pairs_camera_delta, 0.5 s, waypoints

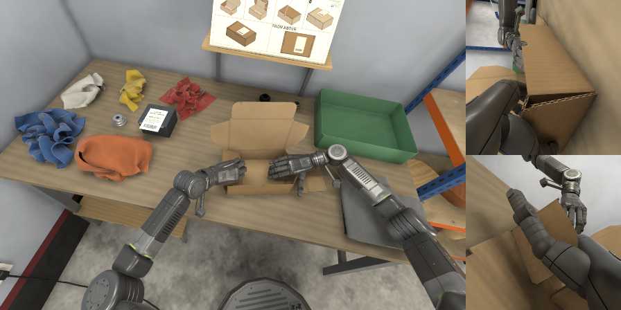R 187 81 857, -60 35 72, -78 -2 -63, 19, tips 110 67 41, 22 106 124, 4 96 125, -13 87 121, -32 102 104. L -13 56 795, 2 -19 98, -100 5 3, 51, tips 14 -19 124, 20 -86 124, 6 -84 126, -16 -83 120, -27 -75 109. Base. Camera 734, 6 -55 -83

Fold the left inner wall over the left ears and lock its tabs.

R: position x=-2 y=+6 z=+8 rotation rx=-0.3 ry=+0.0 rz=+0.4 grip=-3 thumb thumb_x=+0 thumb_y=-1 thumb_z=+3 index index_x=+1 index_y=+1 index_z=-1 middle middle_x=-1 middle_y=-9 middle_z=+1 ring ring_x=+0 ring_y=+0 ring_z=+0 little little_x=+0 little_y=+1 little_z=-1 | L: position x=+2 y=+1 z=+3 rotation rx=-0.6 ry=-3.9 rz=-0.6 grip=-2 thumb thumb_x=+0 thumb_y=+1 thumb_z=+1 index index_x=+0 index_y=-1 index_z=+1 middle middle_x=+0 middle_y=+0 middle_z=+1 ring ring_x=+0 ring_y=+0 ring_z=+1 little little_x=+0 little_y=-1 little_z=+0 | base forward=+1 left=+0 turn_left=+0.0
